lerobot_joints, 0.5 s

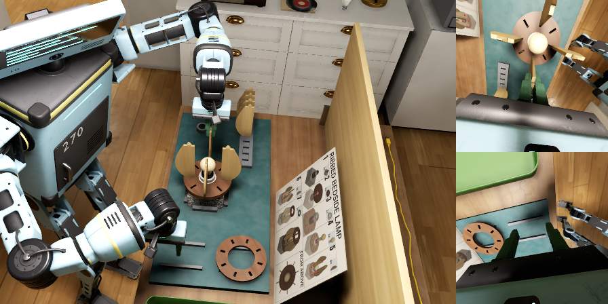R joints 89 38 -76 97 81 -97 -53, 486 -188 161, 0 2 -100, -93 -36 -1, 56. L joints 121 42 -99 108 -75 89 -5, 434 188 265, -1 0 -100, -93 -36 1, 5. Torso joints 498. Base. Camera 860 -719 1282, -25 62 -74, 91 42 5
{"right_j1.pos": 89.3, "right_j2.pos": 37.7, "right_j3.pos": -75.5, "right_j4.pos": 97.3, "right_j5.pos": 80.8, "right_j6.pos": -96.7, "right_j7.pos": -53.4, "right_grip.pos": 51, "left_j1.pos": 121.2, "left_j2.pos": 42.0, "left_j3.pos": -99.5, "left_j4.pos": 107.6, "left_j5.pos": -75.4, "left_j6.pos": 89.0, "left_j7.pos": -4.8, "left_grip.pos": 5, "t1.pos": 497.8, "forward.pos": 0.0, "left.pos": 0.0, "turn_left.pos": 0.0}

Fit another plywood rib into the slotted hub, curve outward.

{"right_j1.pos": 89.3, "right_j2.pos": 37.7, "right_j3.pos": -75.5, "right_j4.pos": 97.2, "right_j5.pos": 80.8, "right_j6.pos": -96.7, "right_j7.pos": -53.4, "right_grip.pos": 51, "left_j1.pos": 120.0, "left_j2.pos": 42.0, "left_j3.pos": -100.0, "left_j4.pos": 108.0, "left_j5.pos": -76.7, "left_j6.pos": 87.9, "left_j7.pos": -4.6, "left_grip.pos": 0, "t1.pos": 497.8, "forward.pos": 0.1, "left.pos": 0.1, "turn_left.pos": 0.0}
